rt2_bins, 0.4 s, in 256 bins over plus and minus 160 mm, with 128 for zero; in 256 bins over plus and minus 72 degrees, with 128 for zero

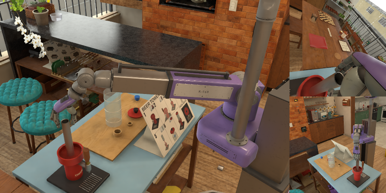R 501 650 331, 0 -1 -100, 50 87 -1, 44, tips 14 18 122, 21 77 123, 4 77 123, -13 77 120, -28 80 107. Base. Camera -422 1083 1096, 60 -59 -54, -70 -72 1

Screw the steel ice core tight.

0 128 126 128 128 128 201 135 128 129 128 128 127 128 128 127 128 128 128 128 128 127 128 128 128 128
